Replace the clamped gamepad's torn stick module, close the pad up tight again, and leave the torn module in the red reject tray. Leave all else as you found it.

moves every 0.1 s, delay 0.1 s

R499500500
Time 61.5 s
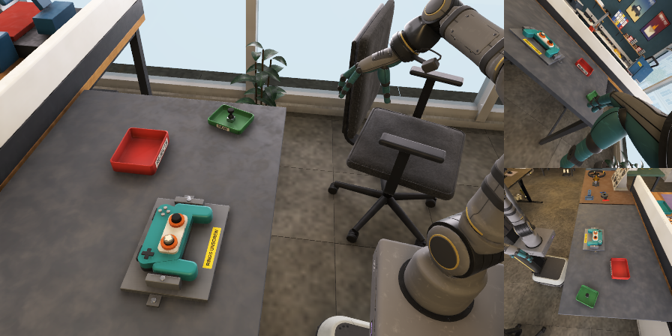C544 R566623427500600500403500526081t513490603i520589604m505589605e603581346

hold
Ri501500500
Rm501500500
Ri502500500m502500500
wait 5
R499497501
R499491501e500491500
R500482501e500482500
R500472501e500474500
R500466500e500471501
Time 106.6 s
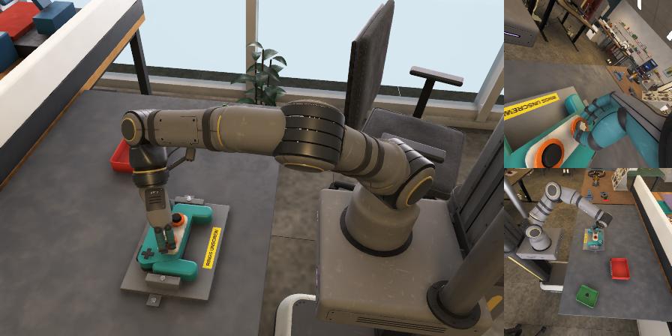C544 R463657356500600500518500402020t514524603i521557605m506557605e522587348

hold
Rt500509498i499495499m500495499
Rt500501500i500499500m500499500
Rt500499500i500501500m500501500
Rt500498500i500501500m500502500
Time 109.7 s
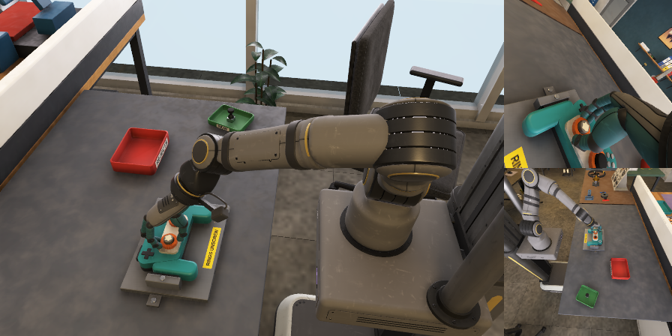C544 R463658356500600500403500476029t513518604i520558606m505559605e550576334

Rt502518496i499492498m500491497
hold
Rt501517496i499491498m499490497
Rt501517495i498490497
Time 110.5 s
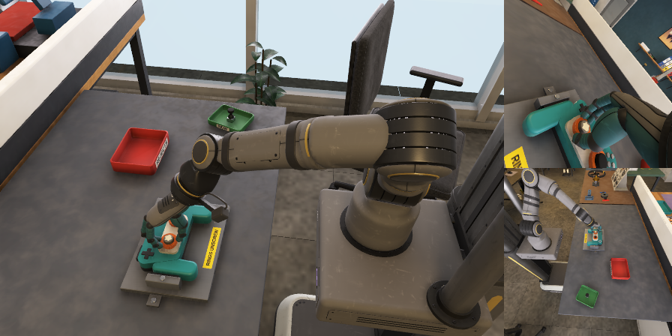C544 R464658355500600500403500476025t513520604i520557605m505558605e550576334

Ri499490497m500489496
R500500501500502500500t501520494
R500500501500515500500e508509485
R500500501500531500500
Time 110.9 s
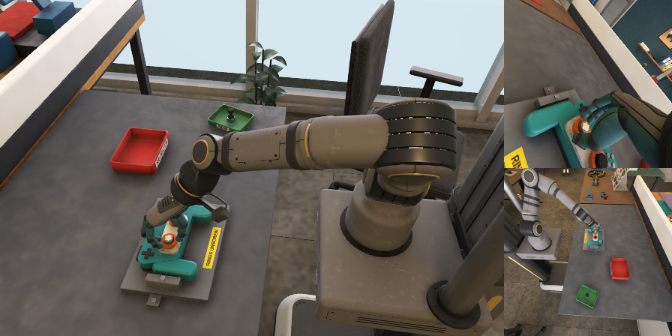C544 R463658356500600500402500479025t513520604i520557605m505558605e551577333

R500500501500548500500
R500500501500560500500e521564439
R499500501500568501500
R500500500501573501500e504586450
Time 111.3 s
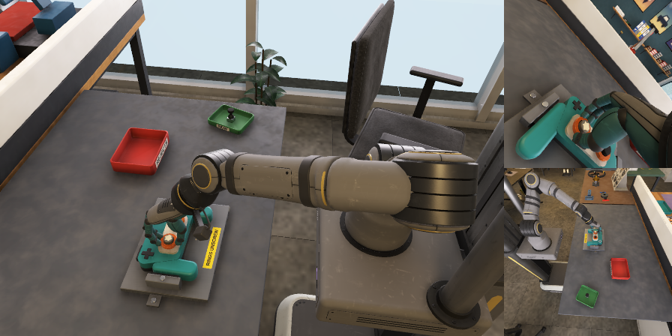C544 R463658355502600499405502532025t513520604i520557605m505558605e556592317

R500500500501577501500e491565471
R500501501502580500500e475536492
R500501501502582500500e460510509
R500501501503583500500e447498521
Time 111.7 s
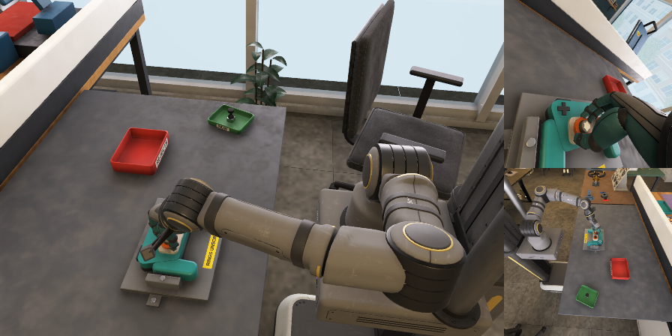C544 R463659355501600498458503591025t512521604i520557605m505559605e551607311

R500500501503583500500e439497530
R500500501502583500500e434498539
R500500501502577500500e437497545
R500499500501569500500e445496547
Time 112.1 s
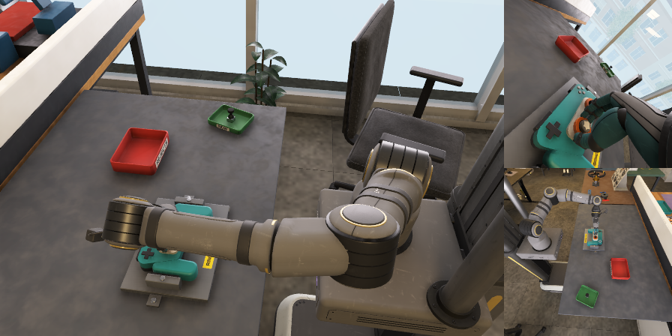C544 R463659356499600500541501591025t512521604i520557605m505559605e533606321

R500499500500552499500
hold
R500499500499516499500
hold
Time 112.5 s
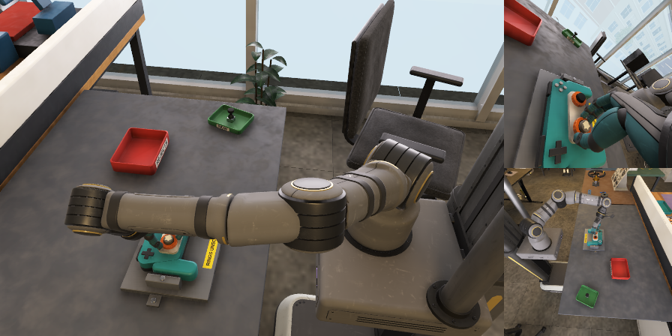C544 R463659356500600501576500565025t512521604i520557605m505559605e523606330

R500500499499502500500
hold
hold
R500500500499497500500
R500500500499484500500
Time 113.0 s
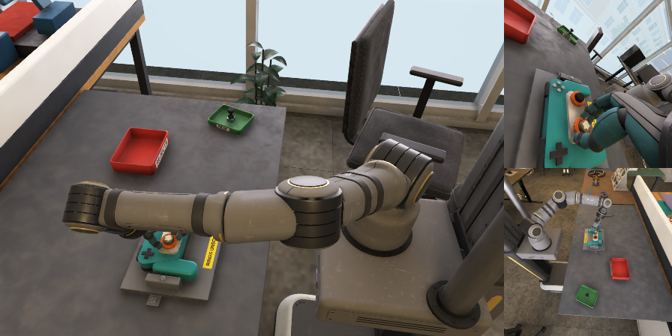C544 R463659356500600501577500564025t512521604i520557605m505559605e522606330

R499500501499468500500e522487484
R499499501500449500500
R499499500500434500500
R499499500500425500500e559462479
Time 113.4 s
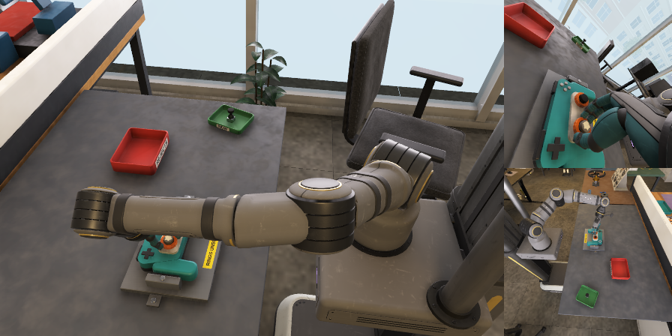C544 R463659356499600500552501585025t512521604i520557605m505559605e531601324

R499499499500420500500
R500499499501418500500
R500500499501417500500t504519495e549444524
R501500500501418500500
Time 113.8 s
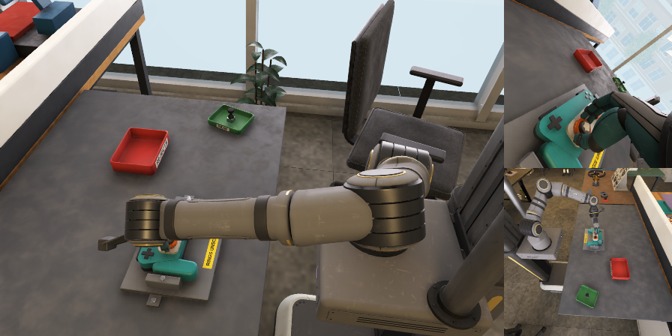C544 R463658356500600499473501596025t511520604i520556605m505558605e549586323

R501501499501420500500
R501501499501430501500
R501501499500441501500
R501500499500451501500t500521494m500491497
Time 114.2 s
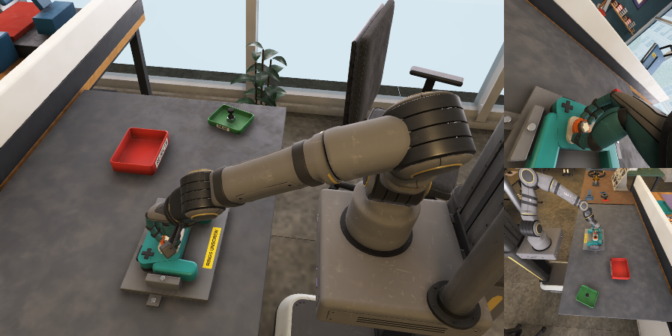C544 R463659356501600500412501547025t515519604i520556605m505557605e554570342

R501500499499456501500
R500499500499462501500
R500498501500467501500
R500499501500470501500
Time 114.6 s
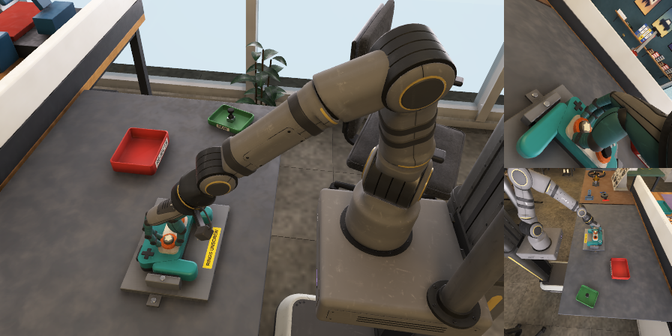C544 R463659355501600500400501503025t514520604i520556605m505558605e552565361

R500499500500472500500t500519494
R500499500499472500500
R500499500498465500500
R499499501498455500500e479508492
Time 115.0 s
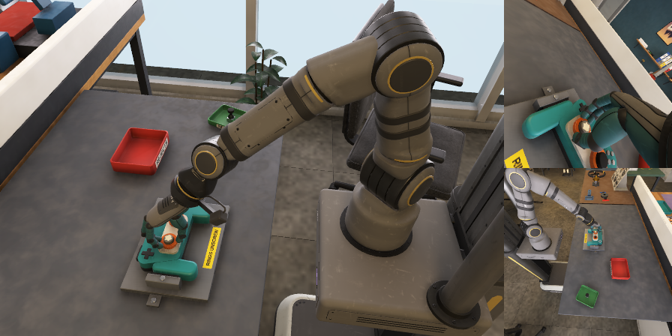C544 R464658355501600501404501473025t513520604i520557605m505559605e550565363

R499499501498450500500m500488496e472513485
R499499501498450501500e468517479
R499498501498457501500e470518479
R499498501498465501500
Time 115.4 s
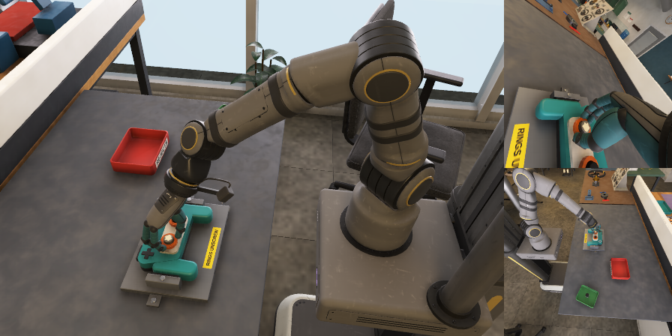C544 R464658355501600501428501430025t513520604i520557605m505559606e542569359

R499498501499473500500e478515485
R499500501499480500500
hold
hold
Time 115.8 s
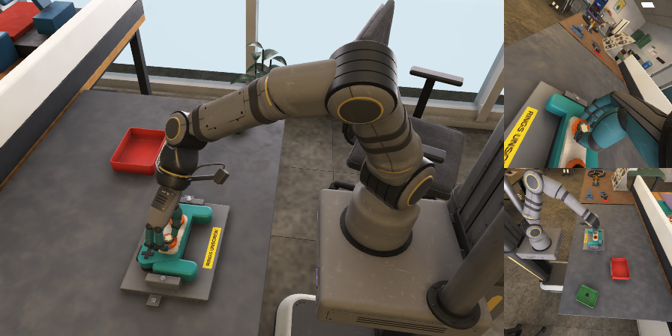C544 R464657355500600501451501413020t513523603i520555605m505557605e537572355

hold
R499500501499499499500
hold
hold
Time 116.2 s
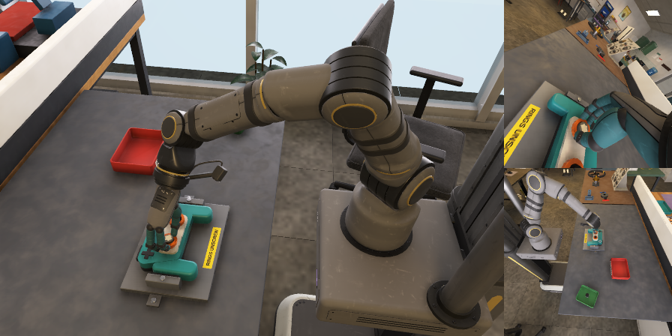C544 R464657355500600500454500411020t513523603i520555605m505557605e536573355

hold
Rt502514496i499493498m500492497
Rt501506499i500497499m500497499
Rt500499500i500501500m500501500
Rm500501500
Rt500498500i500502500m500502500
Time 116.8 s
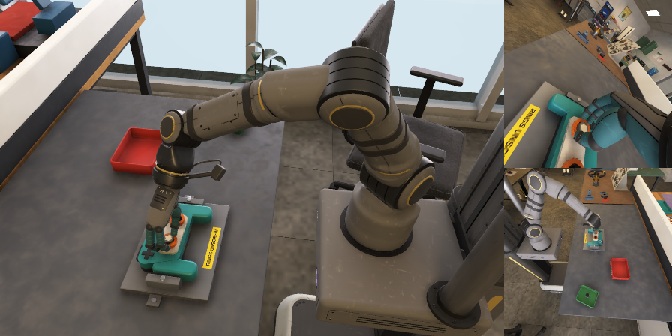C544 R464657355500600500454500411022t513523603i521556605m505558605e536573355

Rt500497500i500502500m500502500
R500501501t500494500i500505500m500504500
Rt499490501i500506500m500505500
Rt499489501
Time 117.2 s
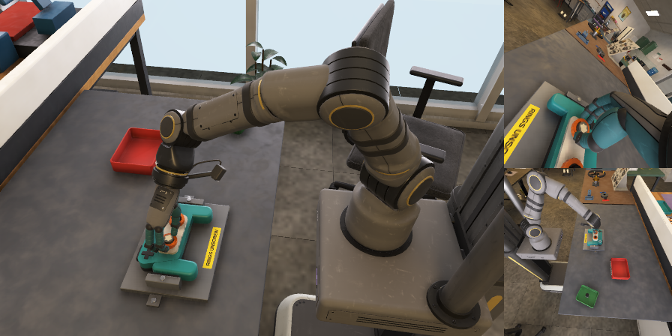C544 R464657355500600500454500411028t513520603i520560605m505562605e536573355

Rt500491501i500503500
Rt500498501
Rt500502500
hold
Rt500502500
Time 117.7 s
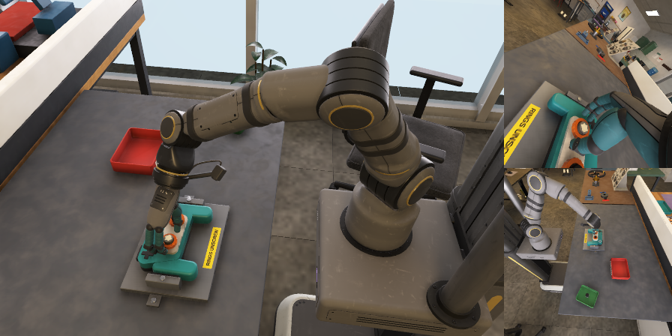C544 R464658355500600500454500411038t513514604i520564605m505564605e536573355

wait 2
R499500502500513500500e508499490
R498500502500528500500
R499501502501545500500
R499501501500556500500
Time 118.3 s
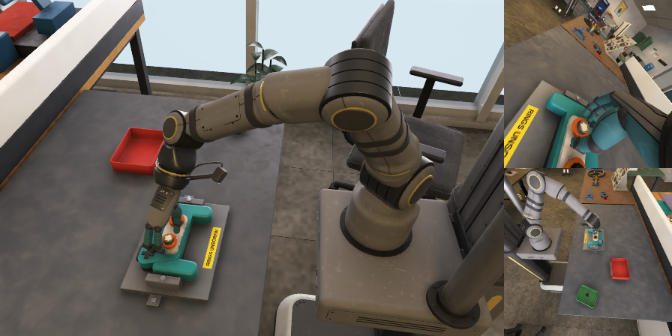C544 R463658356501600500441500419038t513514605i520564605m505564605e540572352

R501501501500558500500
R501501501500552501500t500503500i500498500m500497500
R500500501500537501500t500505500i500496500m500495500
Rt500505500i500496500m500495500
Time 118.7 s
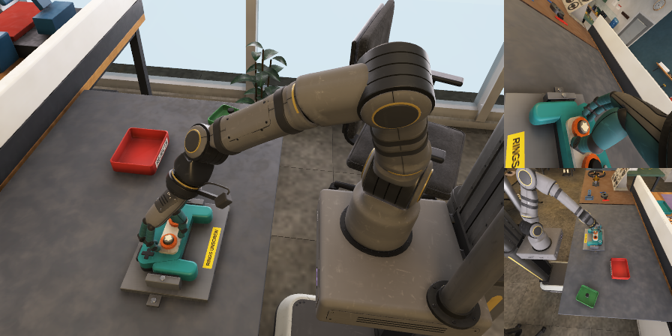C544 R464658356501600500407501464036t513515605i520563605m505563605e550568350

Rt500505500i500496500m500494500
Rt500505500i500496500m500494500
Rt500499500i500496501m500499500
Rt500505499i499499500m500497499
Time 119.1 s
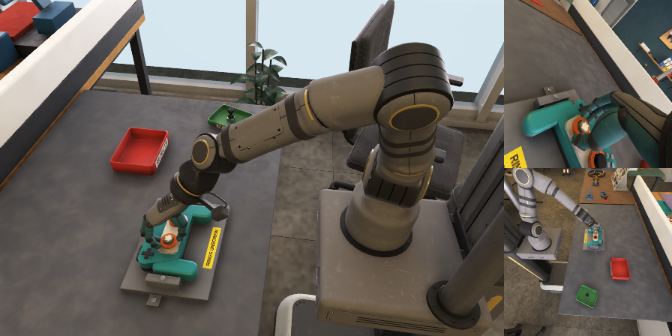C544 R463658356500600500403500475028t513518605i521559605m505558606e551568349

Rt501513497i499496499m500494497
Rt502521494i499493497m500490496
Rt502522494i499491498m500490496
Ri499491498m500489497
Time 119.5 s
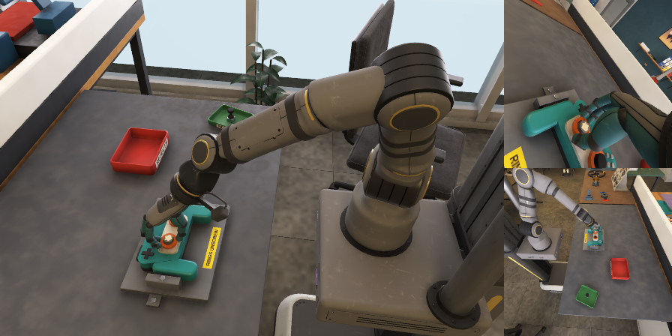C544 R463658356500600500403500475026t513520604i520558605m505558605e551568349

Rm499489496
Rt501515496i499494498m500492497
Rm500492497
hold
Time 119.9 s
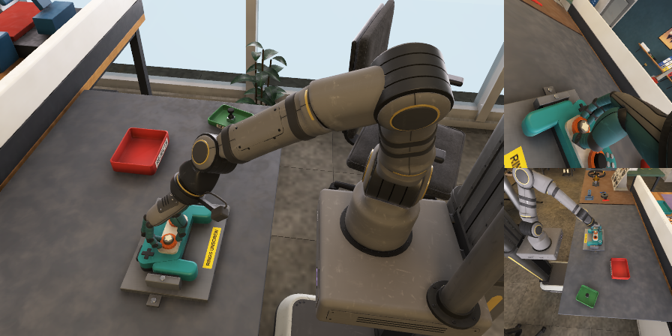C544 R463658356500600500403500475026t513520604i521558605m505558605e551568349

hold
R500501501500516500500
R500502501500532499500
R500501501500548499500
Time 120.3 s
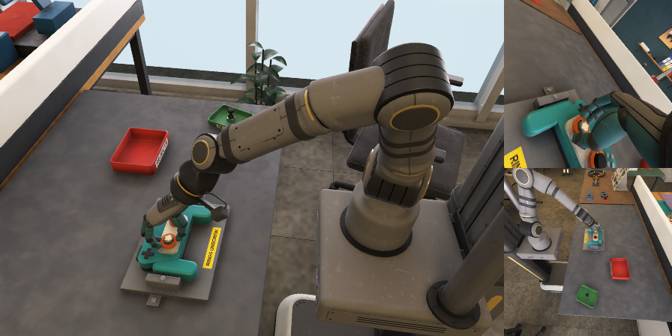C544 R463658356501600500402500482026t513519604i521558605m505558605e552569345

R500500501500558500500t501517496i498493499m500491497
R499499500501566501500t501519495i498491498m500490497
R499499499501572502500t501520494i498490498m499489496
R500500499502576501500t501521494e494586446
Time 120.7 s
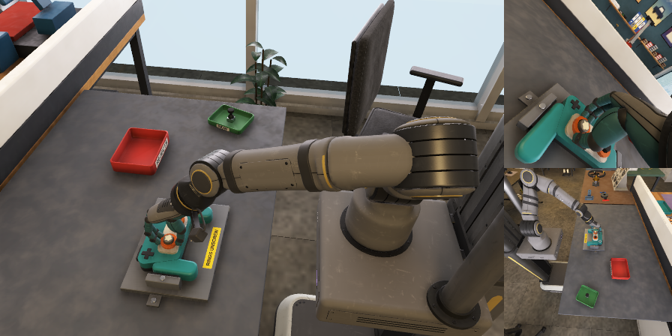C544 R463659356502600498408503539026t513520604i520558605m506558605e557591318

R500501500502579501500e477555477
R500501501502582500500t503520494e461529499
R500500501503583500500e448515513
R500500501503583500500e439507525
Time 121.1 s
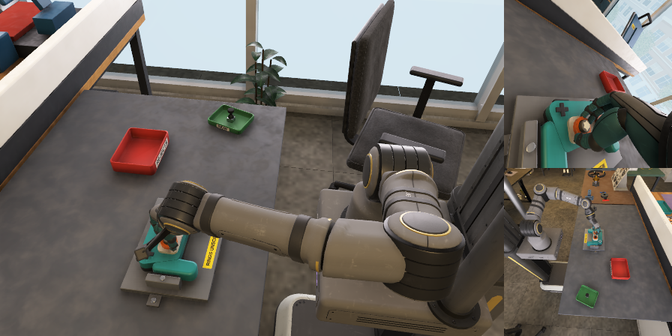C544 R463659355501600497466503594025t511521604i520558605m504559605e548605313

R500500501503583500500e434504536
R500500501502578500500e435501543
R500500501501570499500e443498547
R500499501500554499500e457496541
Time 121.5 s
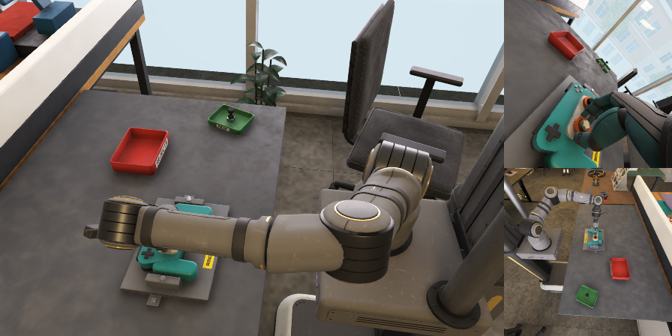C544 R463659355499600500547500588025t512521604i520559605m504559605e529605324

R500499501499534499500
hold
hold
Rt501516495
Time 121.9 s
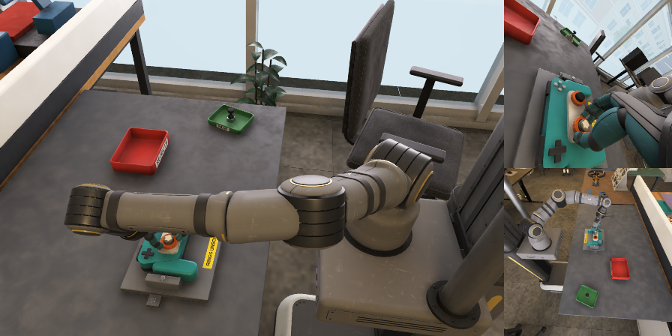C544 R463659356500600500576500565025t513521604i520559605m504558605e523605330

Rt501512497i499492498m501491497
hold
R500500500500492500500t501516496i498490498m501489497
R499500501500477500500t501518495i498490497
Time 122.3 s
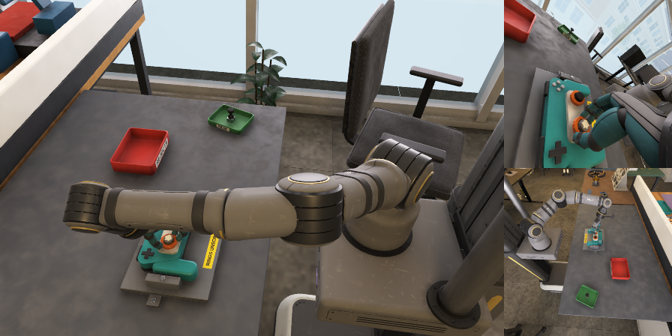C544 R463658356500600500577500564026t513521604i521559605m505558605e523604330

R499500501500458500500t501519494i498489497m500488496e530483480
R499500501500441500500
R499499501500429500500
R499499501501422500500
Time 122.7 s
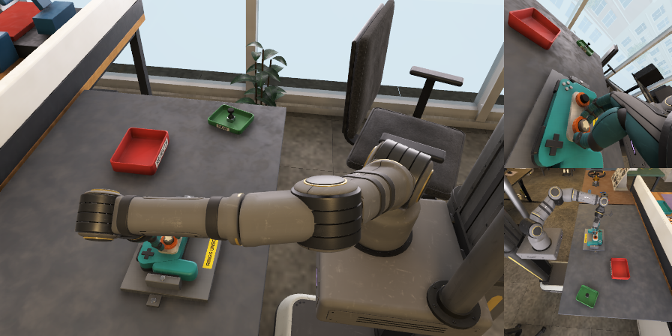C544 R463659356500600499545501590025t512521604i520558605m505559606e533598324

R499499501501418500500e560452499
R499499500501417500500
R500500500501417500500
R500500500501418500500
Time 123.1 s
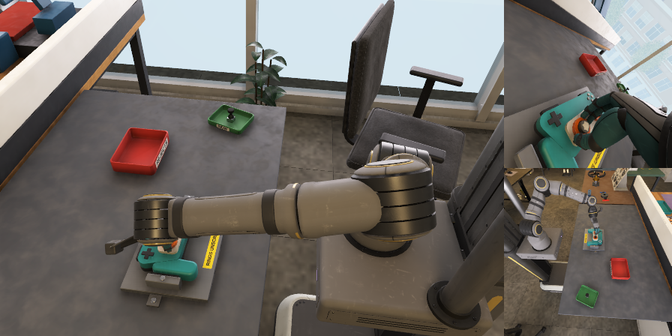C544 R463658356501600499463501593025t511520604i520557605m505558606e550583326

R500501500500425501500t504521494i499492498
R500501500500437501500
R500501500500448501500
R500500499500455501500
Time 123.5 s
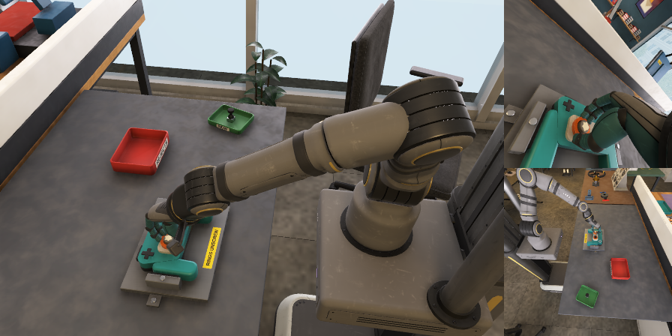C544 R463659356501600500409501541025t513519604i521557605m505557605e554569345

R500500500500460501500
R500499500499466501500
R500499500500471501500
R500499500500474500500
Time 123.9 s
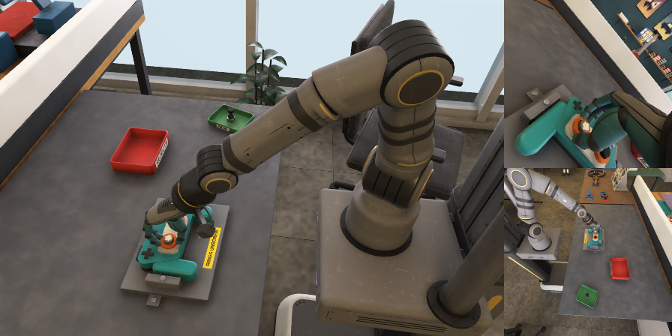C544 R463659356501600500400501501025t513519604i521557605m505557605e552565361

R500499500500475500500
R500499500499474500500
R500500500499468500500
R499500500499458500500e481507494
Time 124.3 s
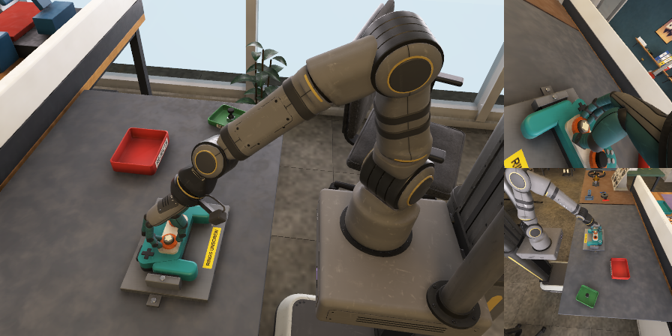C544 R464658356501600501403501475025t513520604i521557605m506558605e550565363

R499499500499452501500e474512487
R499499500499450501500e469516480
R499498500499454501500e469518479
R499498500499462501500e472518481
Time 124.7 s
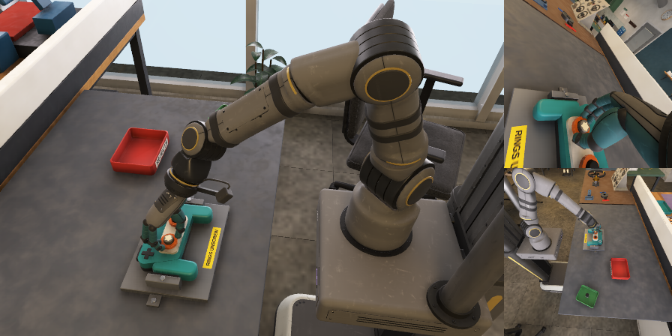C544 R463658356501600500425501433025t513520604i521557605m506558605e543568359

R500499501500470500500
R500500501500478500500e482513488
R500500501500485500500t501518495i498491498m499489496
hold
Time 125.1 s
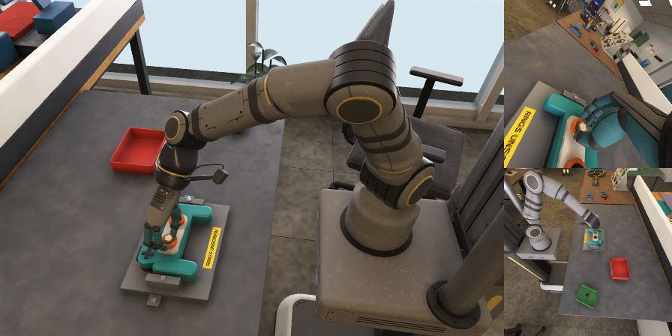C544 R463657356500600500450500414020t513524604i521556605m506556605e537572355

hold
hold
R500501501
hold
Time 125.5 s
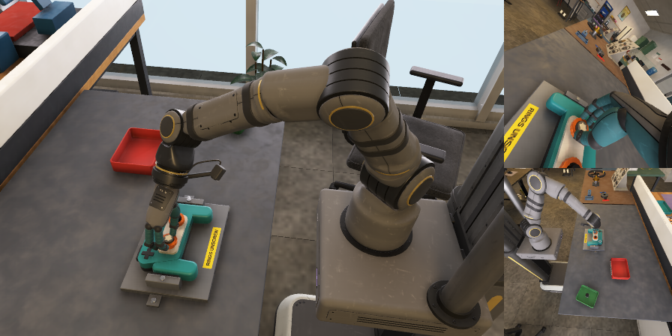C544 R463657356500600500454500411020t513524604i520556605m505556605e536573355

hold
Rt501516495i499493498m500491497
Rt500506498i499499499m500498498
Rt500494500i500506500m501506500
Rt499490500i500508500m501509500
R500501501t499489501i500508500m501509500
Rt499489501i500504500m500504500
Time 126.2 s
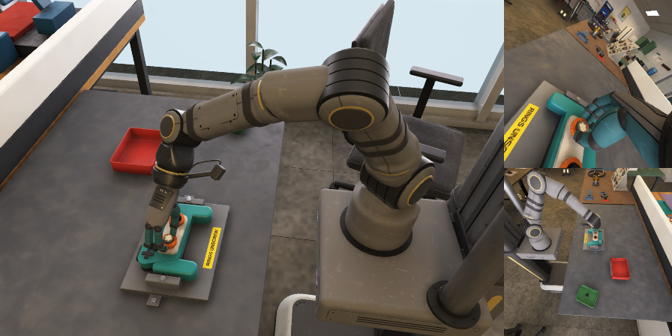C544 R463657355500600500454500411030t513520604i520563605m505563605e536573355

Ri500501500
Rt500499500
Rt500502500
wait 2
R500499501500515500500e510497491
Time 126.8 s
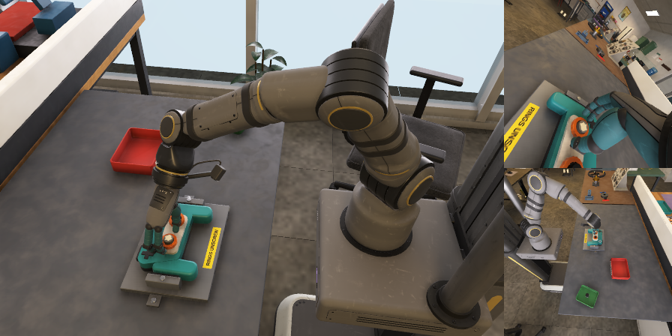C544 R463658356500600500454500411039t512514605i520565605m505565605e536573355

R500499501500532500500
R500499500500552500500
R501500501500566500500
R501501501500574499500
